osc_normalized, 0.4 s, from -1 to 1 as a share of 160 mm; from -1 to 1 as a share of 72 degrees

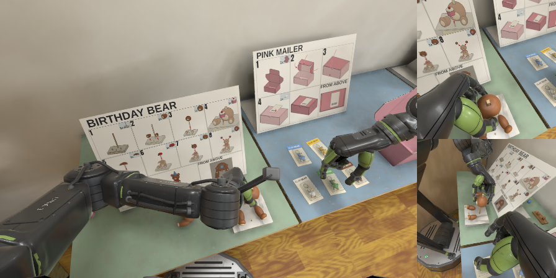R 320 -325 164, -41 11 -91, 26 97 0, 28, tips 15 17 125, 15 77 125, 7 43 74, -10 41 66, -21 39 59. L 303 -113 103, -6 -53 -85, -95 -23 21, 28, tips 14 -18 124, 15 -77 126, 6 -46 62, -10 -42 56, -22 -42 51. Base. Head 0 53. Camera 96 -2 627, 60 0 -80, 0 -100 0

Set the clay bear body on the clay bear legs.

[0.000, 0.000, 0.000, 0.000, 0.000, 0.000, 0.42, 0.000, 0.000, 0.000, 0.000, 0.000, 0.000, 0.000, 0.000, 0.000, 0.000, 0.000, 0.000, 0.000, 0.000, 0.000, 0.000, -0.001, -0.213, 0.000, 0.000, 0.000, 0.74, 0.000, 0.000, 0.000, 0.000, 0.000, 0.000, 0.000, 0.000, 0.000, 0.000, 0.000, 0.000, 0.000, 0.000, 0.000, 0.000, 0.000, 0.000, 0.000, 0.000]
